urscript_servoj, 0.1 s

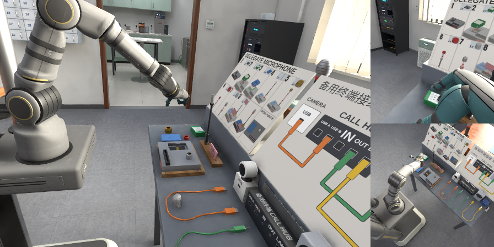R joints 18 16 30 116 -110 -21 132, 497 199 953, -8 58 -81, 99 13 0, 44, tips 13 0 105, 13 77 107, 5 37 63. Torso joints 509. Base. Camera 331 -648 1266, 22 88 -42, 98 -20 8
servoj([0.3064, 0.2871, 0.5313, 2.0311, -1.9174, -0.3594, 2.3060])
rq_move(117)
set_thumb([0.013, 0.000, 0.105])
set_index([0.013, 0.077, 0.107])
set_middle([0.005, 0.037, 0.063])
set_torso([0.509])
set_base([0.000, 0.000, 0.0000])

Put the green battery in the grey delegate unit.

servoj([0.2205, 0.5085, 0.4172, 1.7806, -2.0733, -0.3830, 2.3898])
rq_move(164)
set_thumb([0.013, 0.017, 0.105])
set_index([0.013, 0.067, 0.108])
set_middle([0.005, 0.037, 0.061])
set_base([0.000, 0.000, 0.0001])
